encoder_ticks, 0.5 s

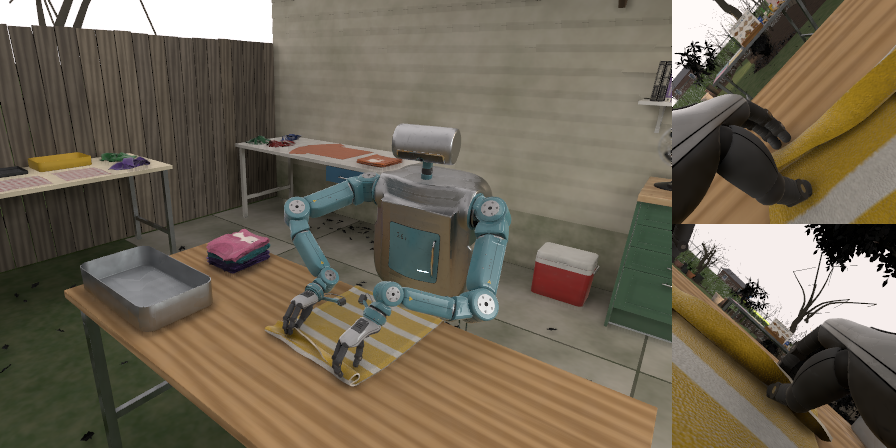R joints 89 30 -123 99 -20 -68 124, 625 -122 823, 65 7 -75, 75 8 66, 0, tips 15 38 124, 20 54 124, 4 51 126. L joints 51 16 -42 88 11 -70 37, 640 108 823, 16 -2 -99, -98 10 -16, 52, tips 15 -14 124, 21 -80 125, 4 -82 125. Torso joints 245. Base. Camera 1403 690 1576, -72 -60 -34, -64 76 2
3059,2388,645,3171,1820,1270,3463,0,15,38,124,20,54,124,4,51,126,2629,2228,1568,3045,2177,1250,2467,52,15,-14,124,21,-80,125,4,-82,125,245,0,0,2048

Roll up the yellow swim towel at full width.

3059,2388,645,3171,1821,1270,3463,0,16,51,119,20,48,122,5,45,123,2578,2252,1564,3111,2107,1290,2504,37,15,-20,124,21,-71,126,4,-72,125,245,0,0,2048
